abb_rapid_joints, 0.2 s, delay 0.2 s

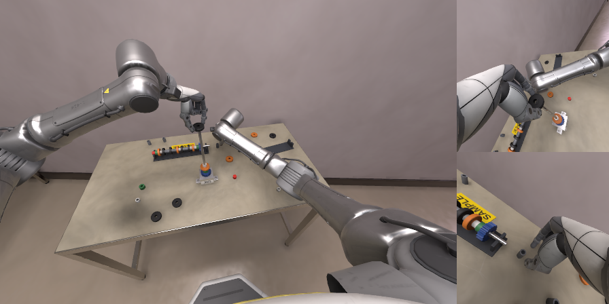R joints 47 17 -37 72 23 -67 39, 795 -94 808, -1 9 -100, 100 10 0, 16, tips 15 28 134, 16 74 135, 7 47 80, -11 44 71. L joints 71 44 -49 122 68 -79 46, 585 2 1081, -6 -7 -100, -72 69 0, 21, tips 14 -25 134, 16 -75 135, 7 -49 68, -11 -47 60. Torso joints 702. Base. Camera 136 -15 1402, 68 -13 -72, -19 -98 0
T_ROB_R: MoveAbsJ [47.4,17.1,-36.7,71.6,23.3,-66.6,39.5], vmax, fine, tool0;
T_ROB_R: g_MoveTo 15.6;
T_ROB_R: Set_thumb [14.9,28.5,134.0];
T_ROB_R: Set_index [16.5,73.6,135.2];
T_ROB_R: Set_middle [6.6,46.9,79.9];
T_ROB_R: Set_ring [-10.9,43.7,71.2];
T_ROB_L: MoveAbsJ [70.6,43.5,-49.1,121.8,68.2,-78.8,45.5], vmax, fine, tool0;
T_ROB_L: g_MoveTo 20.8;
T_ROB_L: Set_thumb [14.3,-24.8,134.0];
T_ROB_L: Set_index [16.3,-74.9,135.5];
T_ROB_L: Set_middle [6.9,-48.8,67.6];
T_ROB_L: Set_ring [-11.2,-47.1,59.9];
Set_torso [702.0];
Set_base [0.0,0.0,0.0];

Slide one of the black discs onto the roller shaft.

T_ROB_R: g_MoveTo 15.0;
T_ROB_R: Set_thumb [14.8,29.1,134.1];
T_ROB_R: Set_index [16.3,73.1,135.1];
T_ROB_R: Set_middle [6.3,46.4,79.5];
T_ROB_R: Set_ring [-10.9,43.7,70.4];
T_ROB_L: MoveAbsJ [65.1,43.5,-48.1,120.1,69.4,-73.9,43.7], vmax, fine, tool0;
T_ROB_L: g_MoveTo 5.4;
T_ROB_L: Set_thumb [14.3,-36.8,132.0];
T_ROB_L: Set_index [17.8,-62.9,132.5];
T_ROB_L: Set_middle [6.9,-48.1,67.8];
T_ROB_L: Set_ring [-11.2,-47.2,59.9];
Set_base [0.1,0.2,0.0];
